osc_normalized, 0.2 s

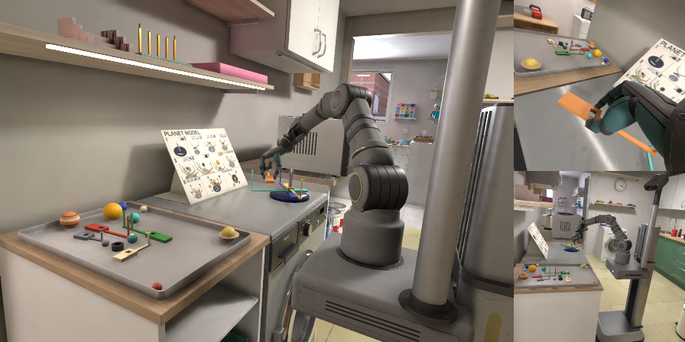R 443 -236 133, -16 31 -94, 88 47 0, 13, tips 13 21 104, 13 56 105, 5 38 53. Base. Camera -22 723 348, 46 -87 -18, -88 -48 5

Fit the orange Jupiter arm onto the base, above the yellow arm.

[0.015, -0.341, 0.048, 0.003, -0.002, -0.504, 1.00, 0.000, 0.006, -0.005, 0.000, 0.000, 0.000, 0.000, 0.000, 0.000, 0.000, 0.000, 0.000]
